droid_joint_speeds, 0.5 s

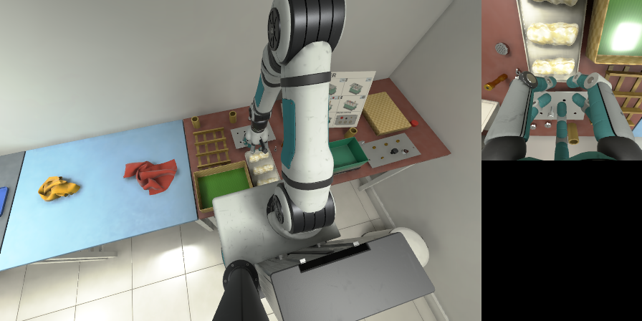R joints 4 34 130 1 16 -42, 436 -24 118, 0 0 -100, 80 60 0, 39, tips 0 -28 147, 26 -9 146, 16 22 146, -16 22 146, -26 -8 146. Torso joints 812. Base. Camera 1 170 936, 41 -12 -90, -27 -96 0

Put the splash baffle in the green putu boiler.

[0.02, 0.02, -0.09, -0.01, 0.07, -0.01, 0.75, 0.000, 0.000, 0.000, 0.000, 0.000, 0.000, 0.000, 0.000, 0.000, 0.000, 0.000, 0.000, 0.000, 0.000, 0.000, 0.000, 0.000, 0.000, 0.000]
